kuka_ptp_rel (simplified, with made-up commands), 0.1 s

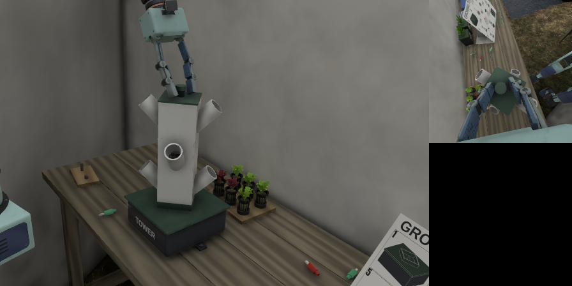R joints -37 23 -51 89 -13 78 96, 479 -144 404, -11 -49 -87, -97 25 -1, 51. Torso joints 333. Base. Camera -216 -713 653, 76 51 -40, 58 -81 7

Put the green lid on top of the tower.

; hold
